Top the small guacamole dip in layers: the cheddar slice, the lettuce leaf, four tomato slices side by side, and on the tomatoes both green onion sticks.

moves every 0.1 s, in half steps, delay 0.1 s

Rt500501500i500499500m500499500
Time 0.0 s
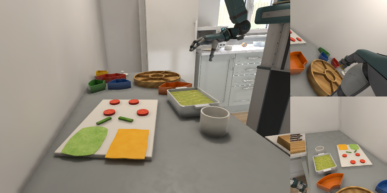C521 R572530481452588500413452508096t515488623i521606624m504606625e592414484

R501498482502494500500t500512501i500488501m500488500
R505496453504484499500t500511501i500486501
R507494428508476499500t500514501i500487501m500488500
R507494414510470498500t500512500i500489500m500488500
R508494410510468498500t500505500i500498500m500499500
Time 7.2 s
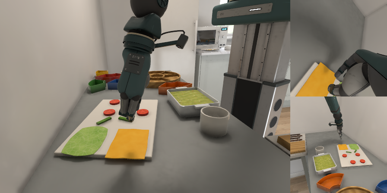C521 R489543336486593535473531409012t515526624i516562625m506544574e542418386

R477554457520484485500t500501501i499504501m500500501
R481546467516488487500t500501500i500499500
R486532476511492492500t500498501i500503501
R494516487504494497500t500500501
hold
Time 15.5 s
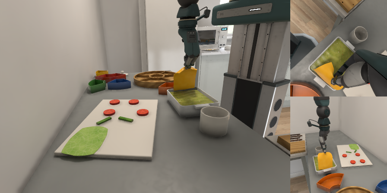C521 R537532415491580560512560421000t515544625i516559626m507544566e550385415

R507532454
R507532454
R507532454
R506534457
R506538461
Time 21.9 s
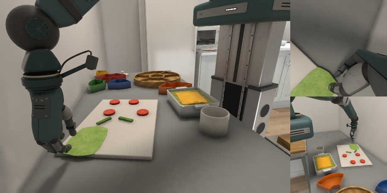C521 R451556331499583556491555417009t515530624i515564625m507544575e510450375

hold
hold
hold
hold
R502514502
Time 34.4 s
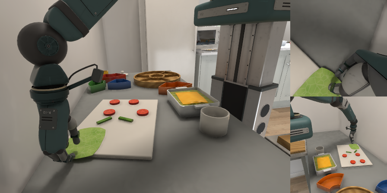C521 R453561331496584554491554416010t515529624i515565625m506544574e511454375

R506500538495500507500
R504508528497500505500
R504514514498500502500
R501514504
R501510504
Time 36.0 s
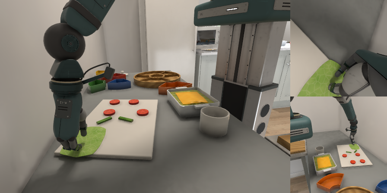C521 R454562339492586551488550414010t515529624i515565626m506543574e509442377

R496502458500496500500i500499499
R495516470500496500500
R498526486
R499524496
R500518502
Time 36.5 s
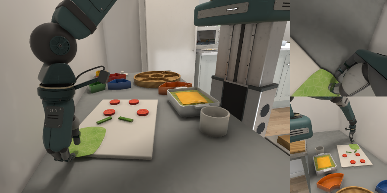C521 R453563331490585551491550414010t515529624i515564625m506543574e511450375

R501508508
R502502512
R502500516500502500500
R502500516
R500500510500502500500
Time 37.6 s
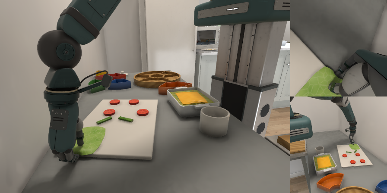C521 R453566334491586551490550414008t516531624i515564625m506544574e510449376

R500502498t499503500i500495500
R500502498t500503500i500495500
R499502496t500503500i500494500
R499502496500498500500t500503500i501493499
R500500498t500503500i501493499
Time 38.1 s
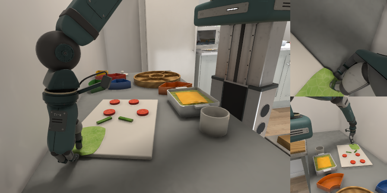C521 R453566333491586551490550414002t515535624i516560626m506544574e510451375

R500498498t500503500i501493499
R500496498t500504500i500498499
R500496498t500504500
R500496498t500504500
R500496500t500504500
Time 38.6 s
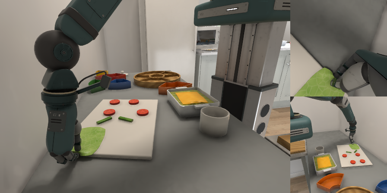C521 R453565332491586551491550414000t515540624i516556625m506544574e510451375

R500494500t500505500
R500490500t500505500i500500501
R500488502t500505500
R501484506t500503499i501496499
R501478508t500507497i501491497m500500498
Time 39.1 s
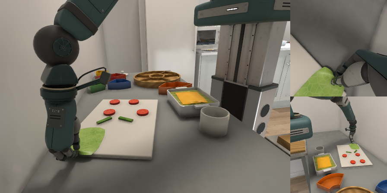C521 R453564332490586551491550414000t515543625i516559627m506544574e510449375

R500470510500502500500t501509497i502489497m500500497
R500468510m500500497
R501480506m500500497
Rm500500497
R500500502m500500497
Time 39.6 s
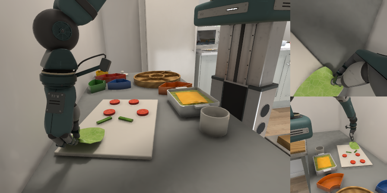C521 R453557334491586551490550414000t516543625i516557627m506544570e510441376

Rm500500497
R500498502t500509497
R501484506
R502464512500502500500
R503442518
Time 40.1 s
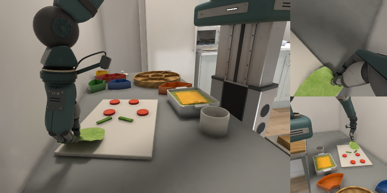C521 R453554335491586551490550414000t516543625i516557627m506544567e510439376

R504426524500502500500
R509412531
R514406538502500498500
R524412551504498497500
R534426564505494495500
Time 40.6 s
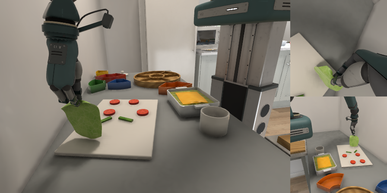C521 R456533344491585551489550414000t516543625i516557627m506544567e513418381

R546450576507492495500
R553472583507490495500
R558488588507488493500
R560496590509488493500
R558500590507490493500
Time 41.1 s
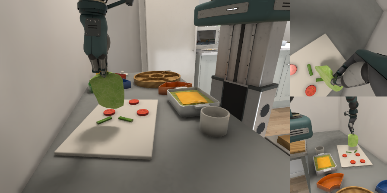C521 R470523365490583555499555417000t516543625i517557627m506544567e520398392

R558502588507490493500
R555502581507492491500
R548500574505494493500
R540500563503494493500
R534500551503496495500
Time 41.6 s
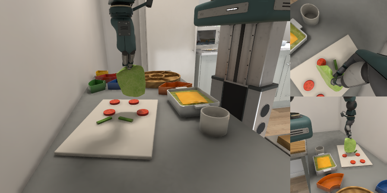C521 R484523387490581558509559420000t516543625i517557627m506544567e524389401

R526500538503498495500
R518500528
R510500515
hold
hold
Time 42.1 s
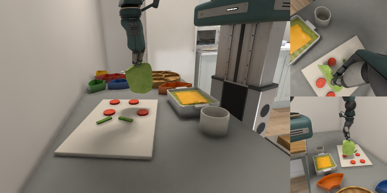C521 R490523395491580559511560421000t516543625i517557627m506544567e525386405

hold
hold
hold
hold
hold
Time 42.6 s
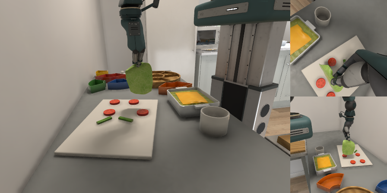C521 R490523395491580559511560421000t516543625i517557627m506544567e525386405

hold
hold
hold
hold
hold
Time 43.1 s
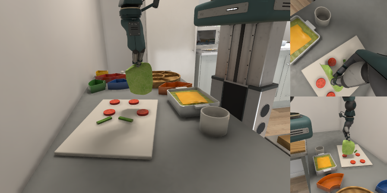C521 R490523395491580559511560421000t516543625i517557627m506544567e525386405

hold
hold
B493500500
B481500499
B467500500
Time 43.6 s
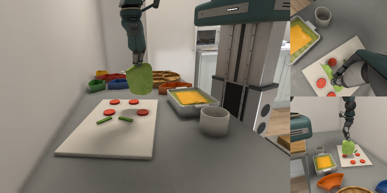C521 R491523396491580560512560421000t516543625i517557627m506544567e526386405

B455500500
R505498503500498500500 B446500500
B441500500
R500500500 B440500500
B443500500
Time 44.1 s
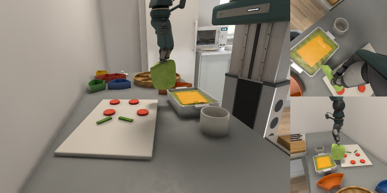C521 R516523408491580559512560421000t516543625i517557627m506544567e548386416

B449500500
B458500500
B471500500
B486500500
hold
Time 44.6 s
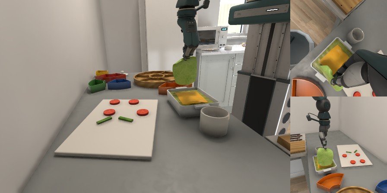C521 R537523418490580559512560421000t516543625i517557627m506544567e571386427

hold
hold
hold
hold
hold
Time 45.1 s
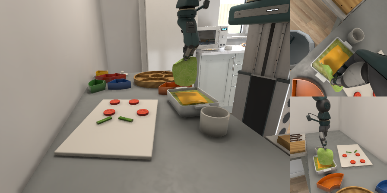C521 R536523418491580559512560421000t516543625i517557627m506544567e571386427

hold
hold
hold
hold
hold
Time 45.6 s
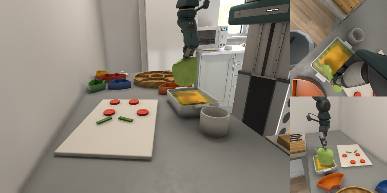C521 R536523418491580559512560421000t516543625i517557627m506544567e571386427

hold
hold
hold
hold
hold
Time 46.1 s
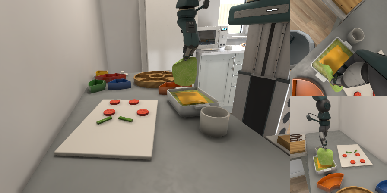C521 R536523418491580559512560421000t516543625i517557627m506544567e571386427

hold
hold
hold
hold
hold
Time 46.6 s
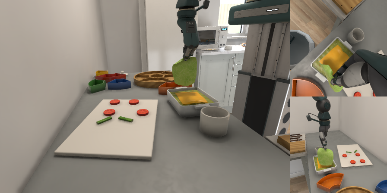C521 R536523418491580559512560421000t516543625i517557627m506544567e571386427

hold
hold
hold
hold
hold
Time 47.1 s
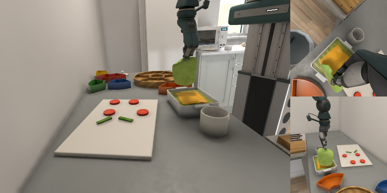C521 R536523418491580559512560421000t516543625i517557627m506544567e571386427

hold
hold
hold
hold
hold
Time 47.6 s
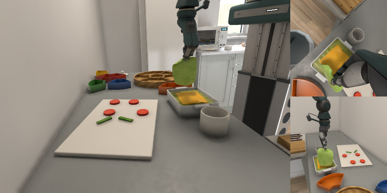C521 R536523418491580559512560421000t516543625i517557627m506544567e571386427

hold
hold
hold
hold
hold
hold
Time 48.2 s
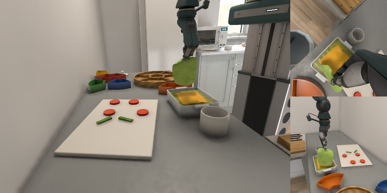C521 R536523418491580559512560421000t516543625i517557627m506544567e571386427

hold
hold
hold
R503504495500486500500
R507508493500472500500
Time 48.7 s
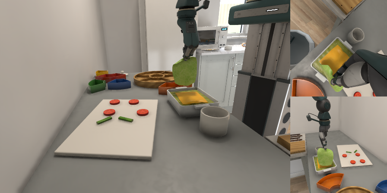C521 R536523418490580559513560421000t516543625i517557627m506544567e571386427

R509518493500470500500
R507528491500474500500
R504538483500484500500
R504544475
R507542465
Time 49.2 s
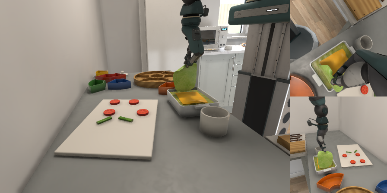C521 R537531414478580556530560426000t516543625i517557627m506544567e569390423

R507536456500502500500
R507534452500504500500
R505534453500504500500
R505536455500504500500
R506538459500504500500
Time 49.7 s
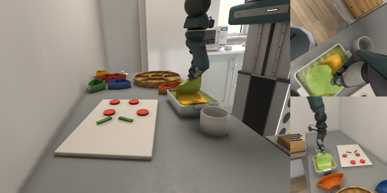C521 R539541402480580557528560425000t516543625i517557627m506544567e566399413

R506540461498506502500
R505540465498506502500
R504538471500504500500
R502534475500504500500
R503528481500504500500
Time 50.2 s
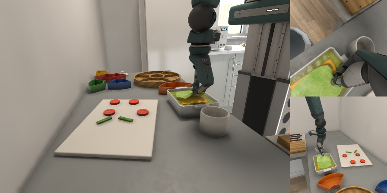C521 R541551393482580558524560424000t516543625i517557627m506544567e565409405

R504520487
R501510492
hold
hold
hold
Rt500507498i501492498
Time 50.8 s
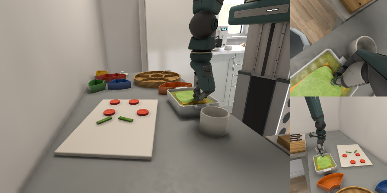C521 R541555390483580558523560424000t516543625i517557627m506544567e564414402

Rt500499500i500498499m500500502
Rt500490499i499506499m500500506
Rt500488499i499508499m500500506
Rt500487498i499508499m500500502
Rt499493500i499504500m500500502
Rm500500502
hold
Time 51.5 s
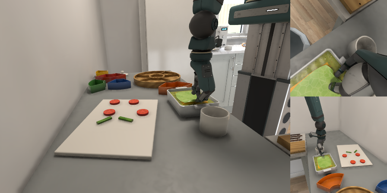C521 R541555390483580558523560424009t515530624i516564625m506544572e564413402

hold
R500498498
R501496494
R502496490500498500500
R504494485500496500500
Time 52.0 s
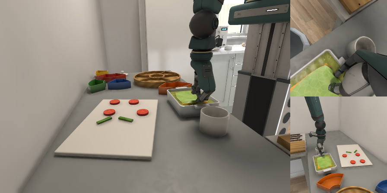C521 R541554389483580558523560424010t515529625i515565626m506544574e564413401

R503490481500496500500
R503484481500496500500
R503478481500496500500
R502468486500496500500
R502460488
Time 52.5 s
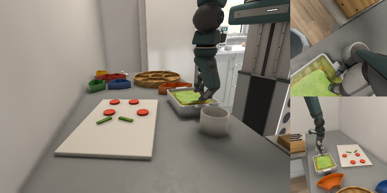C521 R542550384480580557526560425010t515529625i515565626m506544574e567411400

R501454492500498500500
R500454498
R500466500
R500484502
R500496500
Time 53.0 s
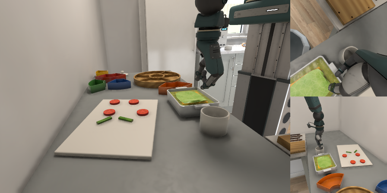C521 R542540383480580557527560425010t515529625i515565626m506544574e571403403

hold
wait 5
Rt501499500i500502500
Rt500491502i499512502
Rt500476502i499526502
Rt500465499i499531499
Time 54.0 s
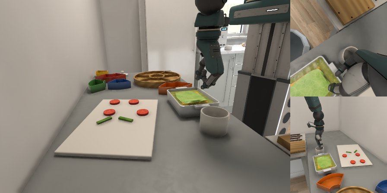C521 R542540383480580557527560425014t515527625i515568626m506544574e571403403

Rt501469497i501528496
Rt500480496
hold
hold
hold
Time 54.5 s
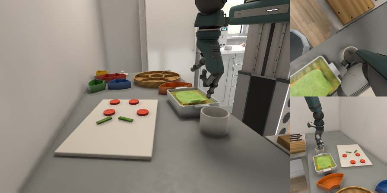C521 R542540383480580557527560425070t515489623i515604624m506544574e571403403

R492488501489508510500t500511501i500488501
R484476500481516519500
R482474503477518522500t500513500i500487499
R480478503475518522500t500510495i500488488
R478484503475518522500t500512489i500487484
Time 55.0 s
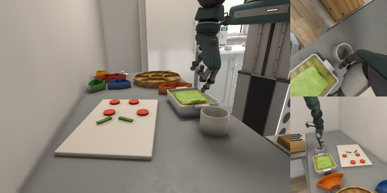C521 R539536383475583549513553417054t515499624i515592625m506544574e573397406

R478490503475518522500t501512487i500493491
R478496503475518522500t500506497i500499502m500500499
R476500504475518522500t500501496i501499497m499500500
R476504504475518520500t499501497i500499498m499500500
R476510502475516520500t500505495i500496497m500500498
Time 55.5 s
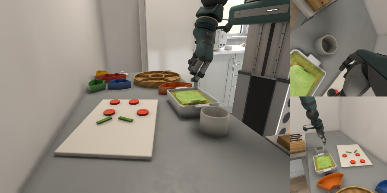C521 R533534383465587534489532406034t515513614i515580614m506544574e573394411

R476514502473518520500t500501496i500500498m501500500
R474518504472518518500t500500501i500499499
R472520504472520516500t500502501i500497499m500500498
R468522503472520514500t500499501i500501500m500500501
R464524503473522510500t500502499i500499499m500500499
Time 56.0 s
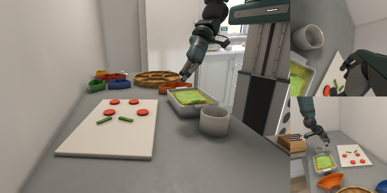C521 R526537383455587519468504405030t515516611i516577610m506544573e567401410

R460526504473524506500t500504499i500497499m500500497
R457528507474526502500m500500497
R455530507475526498500t500497499i499503500m500500502
R452532505475526494500t500496498i499505499m500500504
R452534505476528489500i500504499
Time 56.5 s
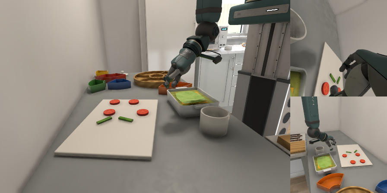C521 R515545383455589508448481417025t515519610i516575609m506544571e557414410

R452534505479526485500
R453532507481526483500
R453530507485526480500
R455530507488524476500
R458534506490524473500
